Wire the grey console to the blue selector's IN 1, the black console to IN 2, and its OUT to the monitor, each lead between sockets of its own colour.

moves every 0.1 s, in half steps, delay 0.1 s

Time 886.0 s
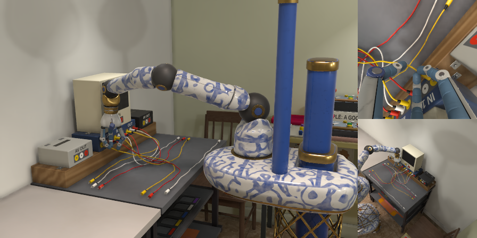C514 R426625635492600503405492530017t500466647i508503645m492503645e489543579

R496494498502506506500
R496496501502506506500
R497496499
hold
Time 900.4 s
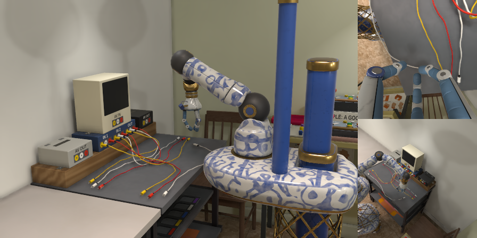C514 R518624693506599489453512588022t500466647i510506646m490506647e506536623

R511526536495470496500
R509526535496472498500e508534533
R509522530499474498500
R508520529499480498500
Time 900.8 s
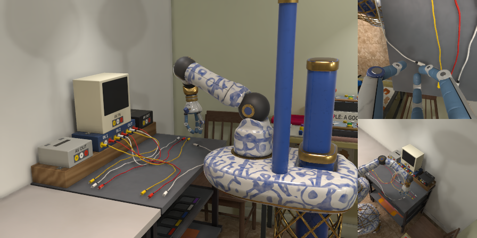C514 R520629700511599487436517575022t500466647i510506646m490506647e508543631

R508518526499488498500
R507516524500494500500
R503510515
hold
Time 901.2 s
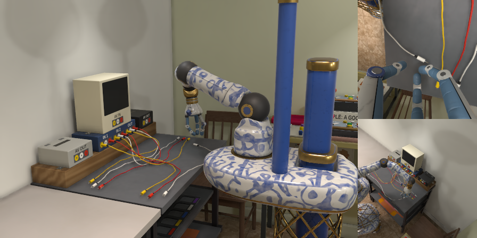C514 R522633705512598487431518570022t500466647i510506646m490506647e511547636

hold
hold
hold
R505510487502494499500
R509522474502488499500
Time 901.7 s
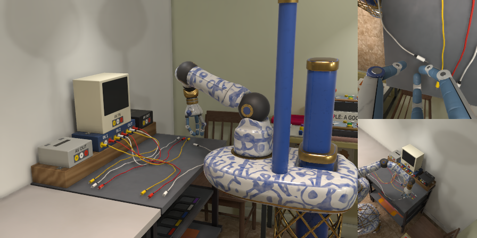C514 R522633705512599488431517570022t500466647i510506646m490506647e510547634

R510530469500486500500
R510534472500486500500
R508532480
R504530488499498498500e489518495
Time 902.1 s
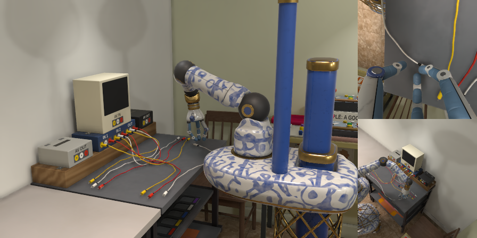C514 R524640699513599489424517563022t500466647i510506646m490506647e507546631

R502526496
R500518500
R500510500
hold
